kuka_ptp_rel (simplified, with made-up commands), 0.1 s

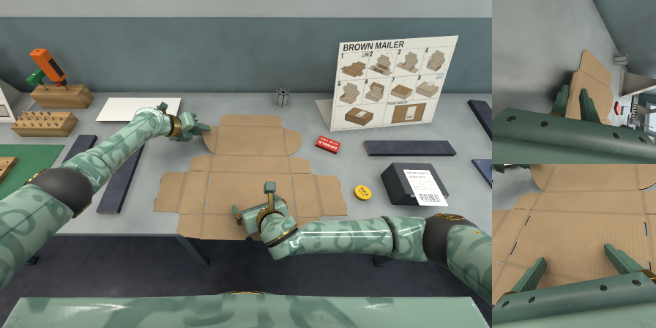R joints 42 27 -93 111 14 -83 104, 389 -25 18, 68 24 -70, 34 -94 0, 110. L joints 54 19 -51 42 104 -46 13, 663 151 44, 49 -59 -64, 0 -74 67, 22. Torso joints 375. Base. Head 0 55. Camera 123 0 601, 57 0 -82, 0 -100 0

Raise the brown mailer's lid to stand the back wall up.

L: GRIP(0.1)
